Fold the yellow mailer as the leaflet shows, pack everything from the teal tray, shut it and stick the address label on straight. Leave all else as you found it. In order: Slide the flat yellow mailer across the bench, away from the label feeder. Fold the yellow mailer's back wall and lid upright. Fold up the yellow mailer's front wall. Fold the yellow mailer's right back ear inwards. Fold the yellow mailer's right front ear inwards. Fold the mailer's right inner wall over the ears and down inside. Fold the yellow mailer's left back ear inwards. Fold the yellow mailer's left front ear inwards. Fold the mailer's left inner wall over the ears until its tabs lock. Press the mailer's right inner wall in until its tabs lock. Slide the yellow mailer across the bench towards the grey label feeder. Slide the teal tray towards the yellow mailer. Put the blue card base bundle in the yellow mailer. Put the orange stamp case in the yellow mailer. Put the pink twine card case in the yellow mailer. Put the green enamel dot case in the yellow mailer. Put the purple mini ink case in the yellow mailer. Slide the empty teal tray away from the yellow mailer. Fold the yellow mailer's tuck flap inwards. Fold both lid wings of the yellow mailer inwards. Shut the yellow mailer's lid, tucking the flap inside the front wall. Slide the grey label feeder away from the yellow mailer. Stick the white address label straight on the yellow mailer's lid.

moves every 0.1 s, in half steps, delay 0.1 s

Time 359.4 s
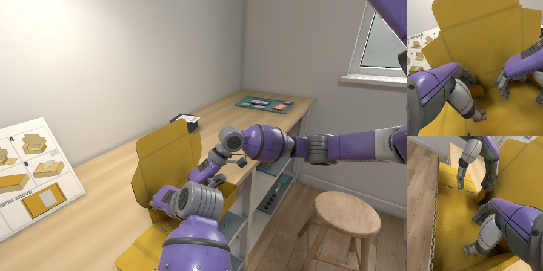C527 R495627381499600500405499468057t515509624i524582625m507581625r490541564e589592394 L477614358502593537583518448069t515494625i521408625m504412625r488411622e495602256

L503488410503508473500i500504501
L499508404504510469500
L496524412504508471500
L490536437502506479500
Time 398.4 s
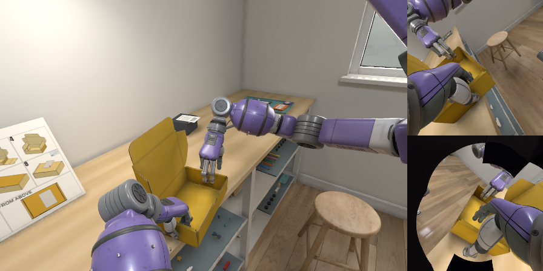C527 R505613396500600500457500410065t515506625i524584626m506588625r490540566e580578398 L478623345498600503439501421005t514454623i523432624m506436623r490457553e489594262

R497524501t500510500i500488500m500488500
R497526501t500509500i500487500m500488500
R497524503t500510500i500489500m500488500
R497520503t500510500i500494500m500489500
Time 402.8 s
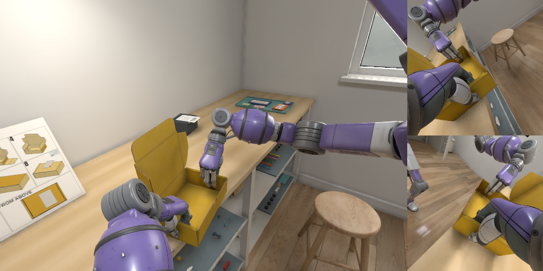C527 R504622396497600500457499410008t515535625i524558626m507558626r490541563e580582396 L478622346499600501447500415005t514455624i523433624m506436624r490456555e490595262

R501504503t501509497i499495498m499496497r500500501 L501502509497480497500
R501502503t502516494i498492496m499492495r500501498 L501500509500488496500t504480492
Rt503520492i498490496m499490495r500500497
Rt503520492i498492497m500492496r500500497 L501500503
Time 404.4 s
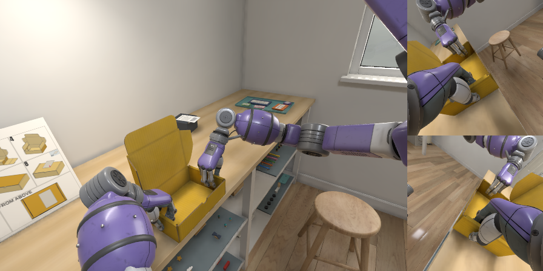C527 R504621394501600499438500421004t515536624i523555625m506555625r489543556e585585397 L467621351500600499438500421005t514455624i523434624m506435624r490456556e487588273

hold
hold
R499500497 B502498501
B506495502
B511490504
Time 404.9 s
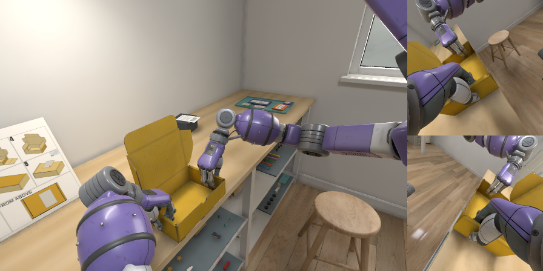C527 R504621394501600499438500421004t515536624i523555625m506555625r489543556e585585397 L467621351500600499438499421005t514455624i523434624m506435624r490456556e487587274

B517484506
B522479508
B526476510
B530472511
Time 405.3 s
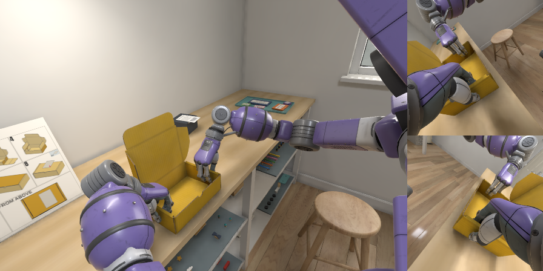C527 R500621403501600499440500420004t515536624i523555625m506555625r489543556e582585406 L464621359500600499440499420005t514455624i523434624m506435624r490456556e486587281

B533469513
B537466514
B539464515
B540463515
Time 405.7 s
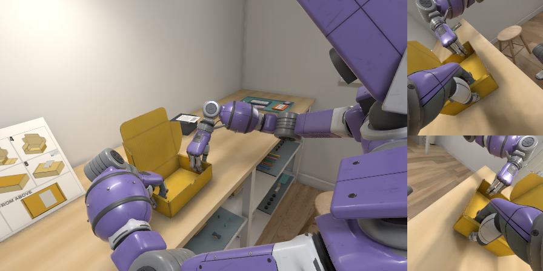C527 R492621418501600499443500418004t515536624i523555625m506555625r489543556e574585424 L458621373500600499443499418005t514455624i523434624m506435624r490456556e483587295

B541463515
R499498497 B540463515
B539463515
B539464515
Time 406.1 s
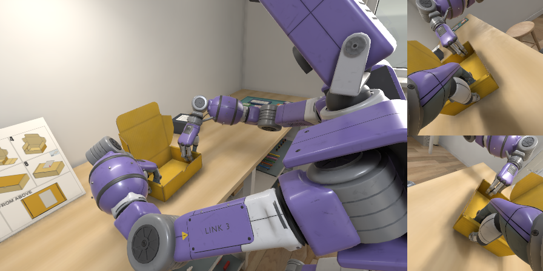C527 R482621436501600499447500415004t515536624i523555625m506555625r489543556e564585445 L450621389500600499447499415005t514455624i523434624m506435624r490456556e479587313

B537466514
Lt503481491 B534469513
B530472511
B526476509
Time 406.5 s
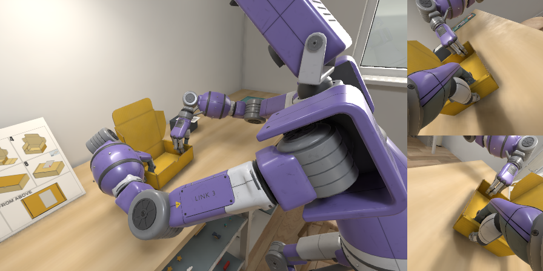C527 R472621453501600499450500413004t515536624i523555625m506555625r489543556e552585468 L442621405500600499450499413005t514455624i523434624m506435624r490456556e473587332

B521480508
B516485507
B511489505
B506495502
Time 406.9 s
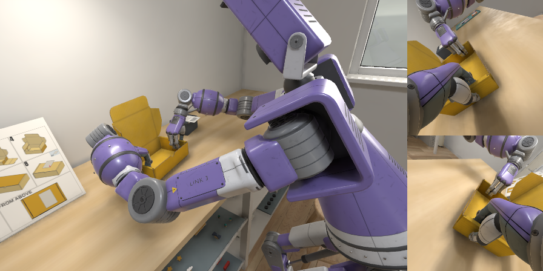C527 R467621460501600499452499412004t515536624i523555625m506555625r489543556e547585476 L438621411500600499452499412005t514455624i523434624m506435624r490456556e471587338

Rt502521492i499493497
hold
hold
hold
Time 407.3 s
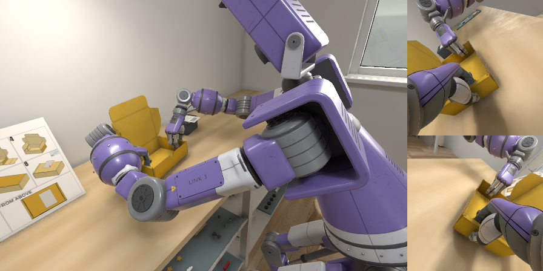C527 R467621460501600499452500412004t515536624i524555625m506555625r489543556e546585478 L437621412500600499452499412005t514455624i523434624m506435624r490456556e470587340

Rt502520493i498493498m499493497 Lt503482492
R499504497t501510497i499497499m500497499 L501504503t501491497m500503499
R499510497t500499500i501500500m501500500 L501508503t500501500i500499500m500499500
Ri500501500m500501500 L499508502
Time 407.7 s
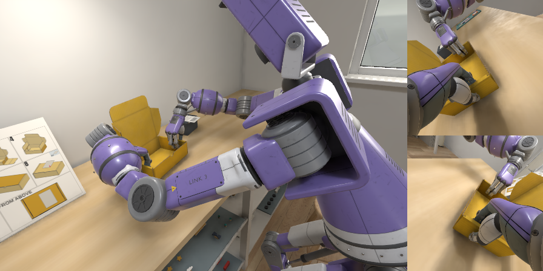C527 R467621461501600499452500412005t514535624i524556625m506556625r489543556e546585478 L438621412500600499452500412006t514456624i523435624m506435624r490456555e470587340

R498498499t500499500i500502500m500502500 L499502502t500501499i500498500m500498500
R497474497t500499500i500503500m500503500 L501482498t500500499i500497500m500497500
R497448497t500498500i500503500m500503500 L504458495t500502499i500496500m500496500
R499432497502502501500t500492499i500509500m500510500r500499504 L507440494t501514500i500490501m500492501r500502505
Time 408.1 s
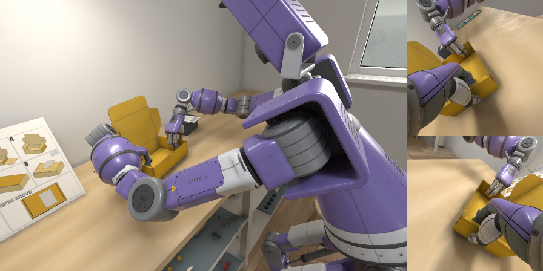C527 R466617460501600499452499412012t514532625i524559625m507559625r489543556e546584478 L438618412500600500453500412013t514460624i523431624m506432624r490457555e470587339

R504430502t501485499i500514500m500514500r500499505 L508436492502498501500t501520500r500501505
R525444524506510502500t501483499i500518500m500518500r500500506 L504440486504488495500t501515500i501495501m500497501r500501505
R546458550507520503500t500483500i500519500m500518500r500499506 L498444480507474490500t500507500i501500500m500501500r500501505
R564474569509526504500t500484500i500519500m500518500 L493462475509458484500i501503500m500503500r500501505
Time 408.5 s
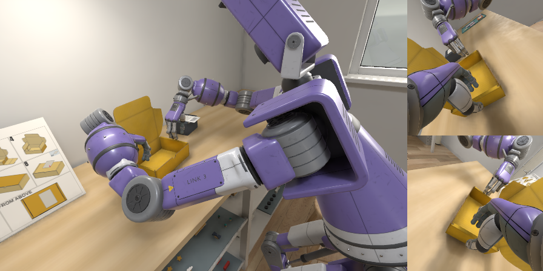C527 R470606463499600502448501415043t515517624i524575625m507575625r489542561e547580480 L439607410502600502458502409037t515476624i523423625m506426625r490458561e469584337

R571484574510528502500t500483500i500518500m500518500r501498504 L489480474510450481500i500504500m500503500r500501504
R574490577512528503500t500482500i500518500m500518500 L486490470512446477500i500504500r500501503
R572490576512528503500t500483499i499513500m500517500e594484534 L485492468514444478500i500504500
R573490574510528502500 L487492469513444479500
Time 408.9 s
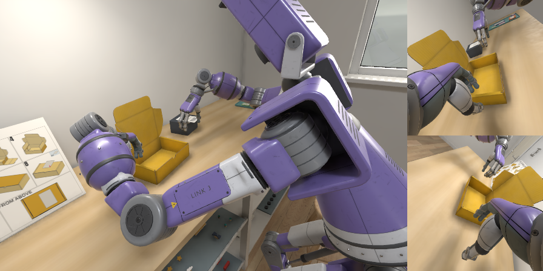C527 R485602479498599511431506428088t515495624i524599625m507598626r490540566e565580489 L437602404514598513495514401033t515477624i524428625m506430625r490460566e471588327

R574490577510530502500i500505499 L487492469513444479500
R573490579510530502500 L487492469514444478500
R575492580512530503500 L487492469514444478500
R572496576512528503500 L487492469511444479500
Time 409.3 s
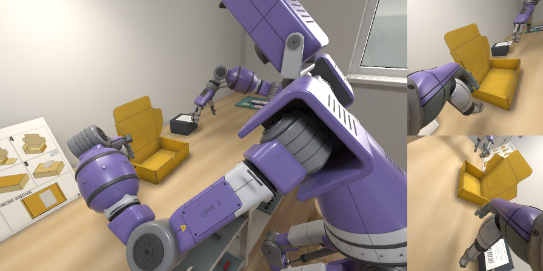C527 R500600496499598518417509445096t515488623i524605625m507606625r490540566e585575494 L434600398520593529537520410032t515477624i524430625m506430625r490460566e476593315

R574498577512528503500 L489492469511444479500
R575500580512530503500 L489490469514444478500
R574502577512530503500 L489490469514444478500
R573506579512530503500 L489492469514442478500
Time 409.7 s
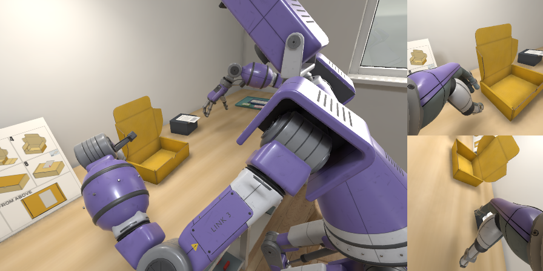C527 R516599512501596527407511465096t515488623i524605625m507606625r490540566e604566494 L432598393519587546573519434032t515477624i524430625m506430625r490460566e482597306

R572506576510528502500 L492492473510448481500
R575506580512530503500 L494496482507466488500
R572508576512530503500e540416478
R570510575512528503500e531438478 L499500502501498498500
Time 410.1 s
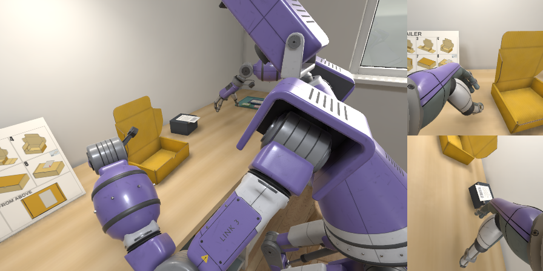C527 R531601529506594534402511486096t515488623i524605625m507606625r490540566e618548490 L430596388513581557591513461032t515477624i524430625m506430625r490460566e487599301

R570510575512528503500 L499500502
R570510575512528503500
R567514572510528502500
R566516569510526502500
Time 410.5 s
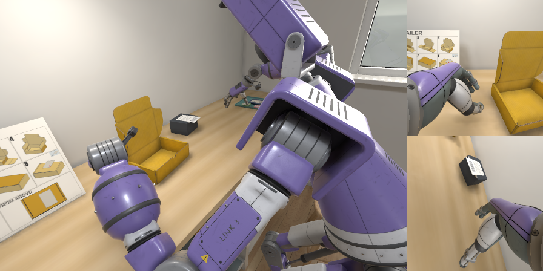C527 R548603546512591540401509510096t515488623i524605625m507606625r490540566e624536486 L430596388513581557591513461032t515477624i524430625m506430625r490460566e487599301

R564518569510526502500
R562518568512526503500
R561518565510524502500
R561520565510524502500
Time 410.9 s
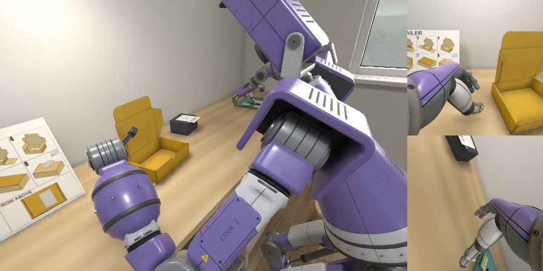C527 R560606559517589543404506527096t515488623i524605625m507606625r490540566e624535485 L430596388513581557591513461032t515477624i524430625m506430625r490460566e487599301

R558522564510524502500
R559522566511526500500
R559520566511524500500
R561520565512524503500
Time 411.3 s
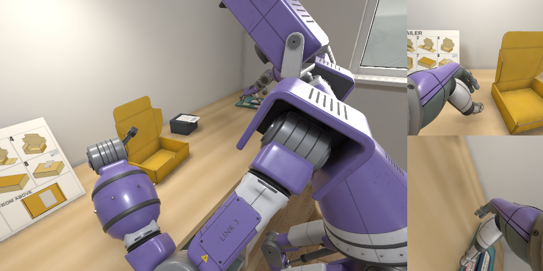C527 R574611575525585546411502546096t515488623i524605625m507606625r490540566e623539487 L430596388513581557591513461032t515477624i524430625m506430625r490460566e487599301

R561522565512524503500
R561522567510524502500
R554520562508524501500
R536512539506516501500
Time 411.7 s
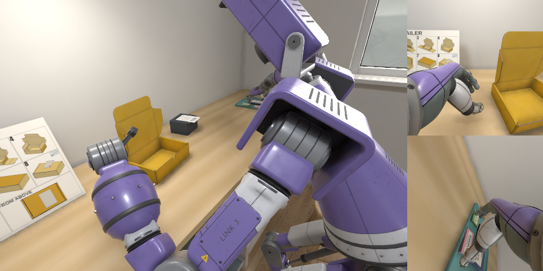C527 R587615588531583546420497560096t515488623i524605625m507606625r490540566e620548489 L430596388513581557591513461032t515477624i524430625m506430625r490460566e487599301

R513504514
hold
R500500500
hold
hold
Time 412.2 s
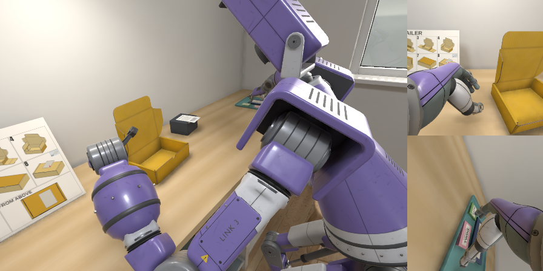C527 R589616590533582547422496562096t515488623i524605625m507606625r490540566e619550490 L430596388513581557591513461032t515477624i524430625m506430625r490460566e487599301

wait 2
R500498500 L501500498
R502498501 L502498496
hold
R502498501
hold
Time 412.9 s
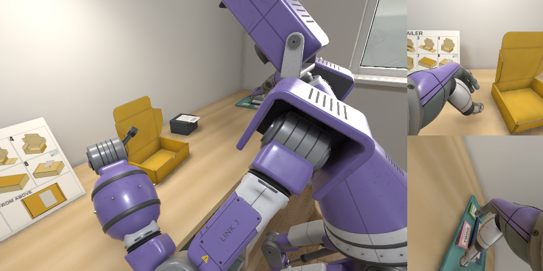C527 R589616590533582547422496562096t515488623i524605625m507606625r490540566e619549490 L430596388513581557591513461032t515477624i524430625m506430625r490460566e487599301

hold
R510516517502498501500
R520532535502496501500
R515542530500496500500
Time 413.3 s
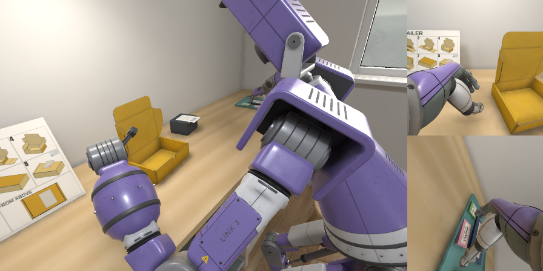C527 R591617592532582547421495561096t515488623i524605625m507606625r490540566e619551490 L430596388513581557591513461032t515477624i524430625m506430625r490460566e487599301

R507538514
R501532503 L500500500
R499524497
R496514494
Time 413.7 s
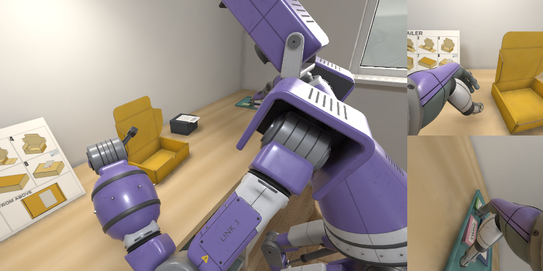C527 R592625595531582548420495560096t515488623i524605625m507606625r490540566e614561491 L430596388513581557591513461032t515477624i524430625m506430625r490460566e487599301

R493506491
R488500482
R482500471
R477500462
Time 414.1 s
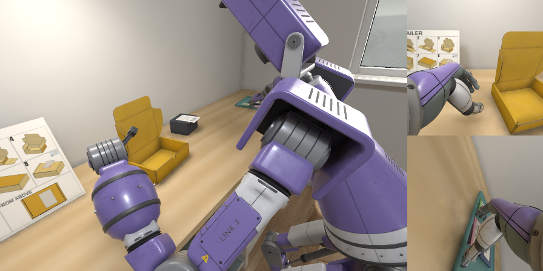C527 R590626592532582548421495560096t514488623i524605625m507606625r490540566e615559491 L430596388513581557591513461032t515477624i524430625m506430625r490460566e487599301

R470502453
R464500446t502499500
R459500439
R456500434
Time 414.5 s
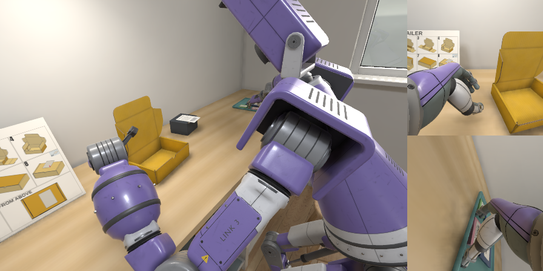C527 R584626582532582548420495560096t514488623i523605624m507606625r490540566e619551490 L430596388513581557591513461032t515477624i524430625m506430625r490460566e487599301

R454500428t502500500
R451500425
R450502422i501502499
R451502425
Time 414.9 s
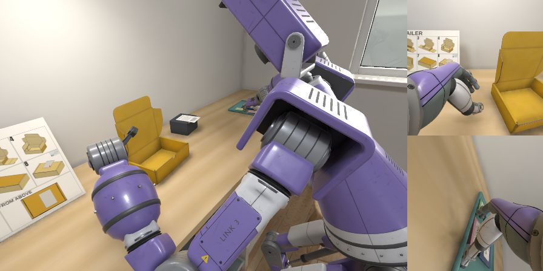C527 R573626565531582548420495560096t515487623i523605624m507606625r490540566e623544487 L430596388513581557591513461032t515477624i524430625m506430625r490460566e487599301

R454502428
R457502432
R458502435
R461500442i501504499
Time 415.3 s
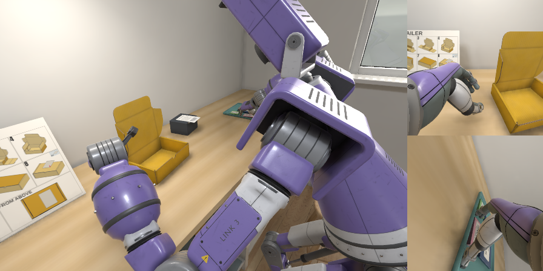C527 R564626551531582548420495560096t515487623i524604625m507606625r490540566e623543487 L430596388513581557591513461032t515477624i524430625m506430625r490460566e487599301

R467502449t502501501
R473502460
R480500470i501502499
R488500482
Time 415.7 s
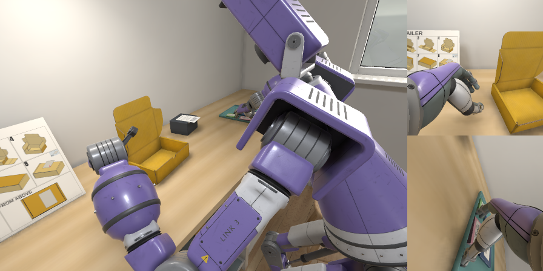C527 R558626543531582548421495561096t515489623i524607624m507606625r490540566e623544488 L430596388513581557591513461032t515477624i524430625m506430625r490460566e487599301

hold
R504500506i500500501
R508494512t501499500
R508478512i499498501e507490494
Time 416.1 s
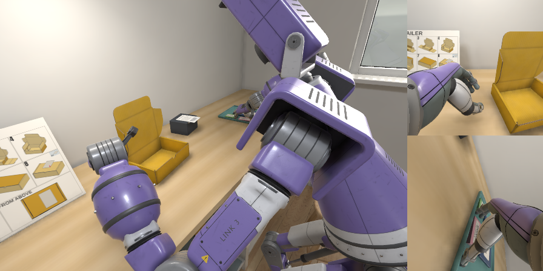C527 R558626542531582548420495560096t516488623i524608623m507606625r490540566e622545488 L430596388513581557591513461032t515477624i524430625m506430625r490460566e487599301

R504460506t499500500e513482490
R503444503e516474487
R501440503
R501460503t499500500
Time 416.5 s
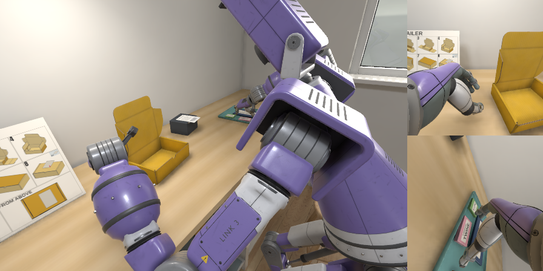C527 R558617543531582548420495560096t516488623i524606624m507606625r490540566e625541486 L430596388513581557591513461032t515477624i524430625m506430625r490460566e487599301

R500486500
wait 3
Rt500497499i500504498m500502499r500500501
Rt499489495i499512494m499509496r499502515
Rt498482489i498515490m498514491r497526542
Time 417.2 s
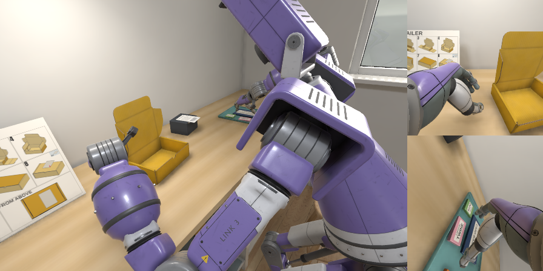C527 R558614543532582548420495560096t515486623i523607624m507607625r490540567e626539485 L430596388513581557591513461032t515477624i524430625m506430625r490460566e487599301

Rt502480485i498523484m498519486r495562546
Rt503486488i499515487m498513490r496587521
Rt500493493i499509491m499511491r500568497
Rt499497497
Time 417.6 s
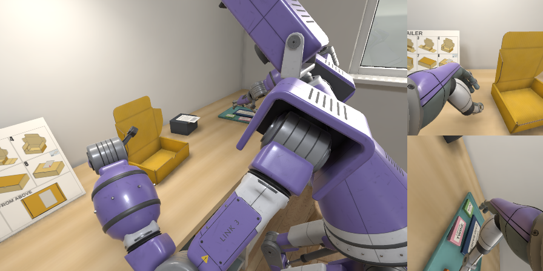C527 R558614543532582548420495560096t516466609i521627610m504625613r486596617e626539485 L430596388513581557591513461032t515477624i524430625m506430625r490460566e487599301

Ri500501499r502510494
R499500502500502500500t500502502i500497503m500497503r501498503
R502498510499514506500t500508507i500491507m500490508r500491508
R504498521499528513500t500512509i500488510m500488510r500488510
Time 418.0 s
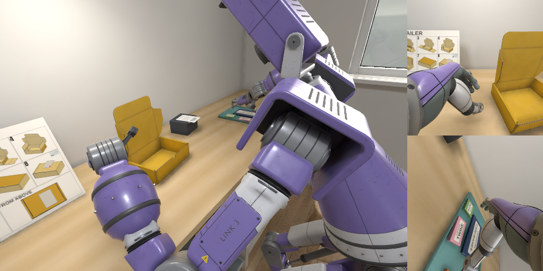C527 R558614544532582547422495562096t515465608i521628609m504628610r488628607e626539485 L430596388513581557591513461032t515477624i524430625m506430625r490460566e487599301

R506496527497534516500t500511508i500488509m500488509r500487509
R505496528496536516500t500508505i500489508m500489508r500489507
R505496528496536516500t500505503i500494504m500495503r500494504
R504496526497536516500t500504502i500495503m500495503r500496502
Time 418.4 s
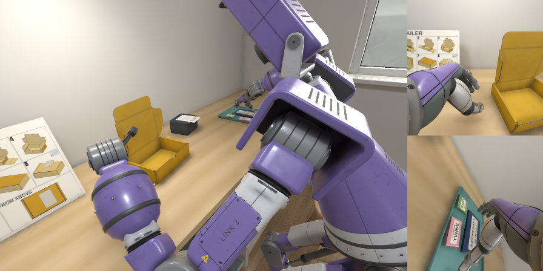C527 R560613549533587537440489579096t515477617i521614620m504614622r488613618e623544487 L430596388513581557591513461032t515477624i524430625m506430625r490460566e487599301

R506496527497536516500t500504502
R506496527497536516500t500503502i500497501m500499501
R506496527497536516500t500505501i500492503m500495501
R508496527497536516500t500495497i501500500m500499500
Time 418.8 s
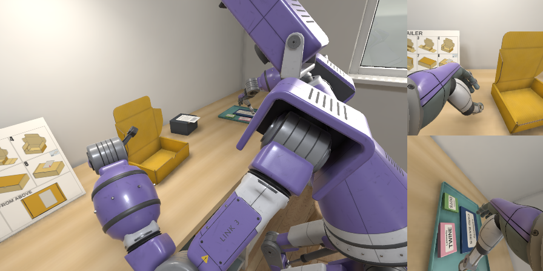C527 R561612553531591528461485591096t515482620i521610622m504611623r488611619e621547489 L430596388513581557591513461032t515477624i524430625m506430625r490460566e487599301

R506496527497536516500t500502501i500501500
R508496527497536516500t500515504i500495501m500497500
R506498527498536514500t500532506i499485503m500491501
R506496527498536514500t501542503i499477504m500488501
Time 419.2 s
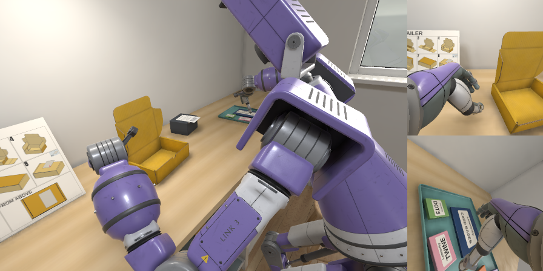C527 R562612558526595518488485598096t515485621i521608623m504609623r488611619e618552490 L430596388513581557591513461032t515477624i524430625m506430625r490460566e487599301

R506496527497534516500t500487497i500508497m500505499
R508496527497536516500i501516496
R509498525496536516500m500510499
R507498525497536516500
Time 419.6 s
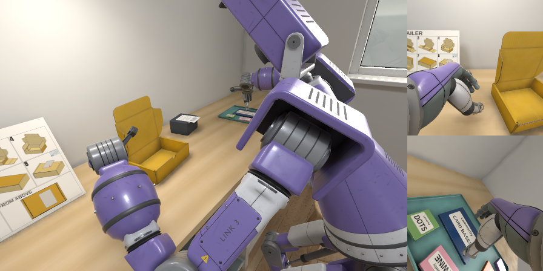C527 R563611564517598509519488597096t515490623i521607622m504609623r488611619e612558492 L430596388513581557591513461032t515477624i524430625m506430625r490460566e487599301

R509498525498536514500i500501500
R508498527498536514500
R509506525498534514500
R507516525498534514500
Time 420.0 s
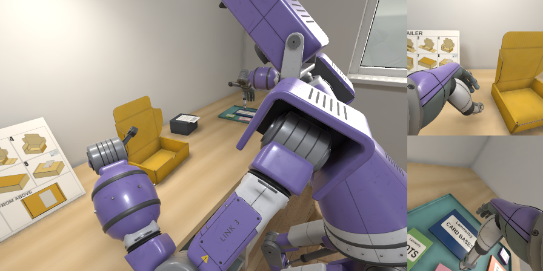C527 R565611569508600504542493590096t515484621i521610622m504611623r488611619e607562494 L430596388513581557591513461032t515477624i524430625m506430625r490460566e487599301

R505536515498522510500
R501548507500510504500
R501536503
hold
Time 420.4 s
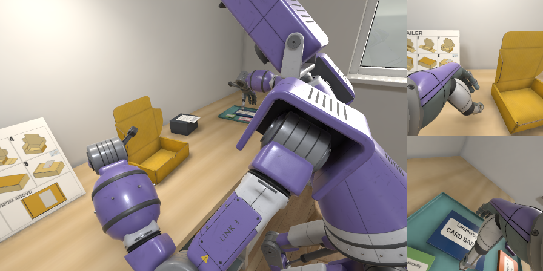C527 R565619572501600502557498582096t515484621i521610622m504611623r488611619e601567494 L430596388513581557591513461032t515477624i524430625m506430625r490460566e487599301

R500500500500500500500
hold
hold
R497504501
R495506502
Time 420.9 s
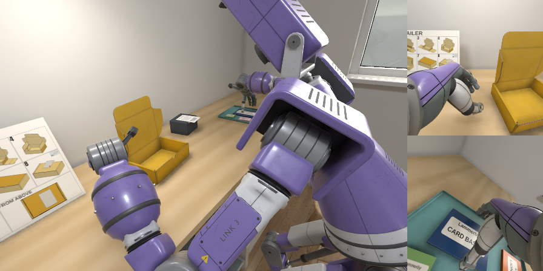C527 R565619572501600502557498582096t515484621i521610622m504611623r488611619e601567494 L430596388513581557591513461032t515477624i524430625m506430625r490460566e487599301

R493506501
R495508502
R497518503
R499526502e496502500
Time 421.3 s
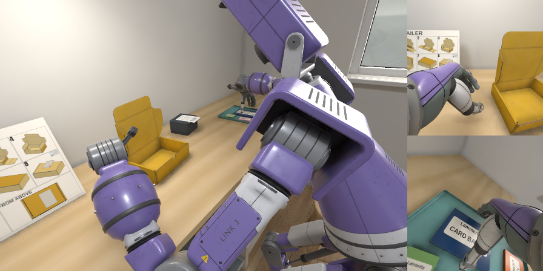C527 R564621573501600502557498582096t515484621i521610622m504611623r488611619e599568494 L430596388513581557591513461032t515477624i524430625m506430625r490460566e487599301

R500532500
R500528500
R498520499
R500506500
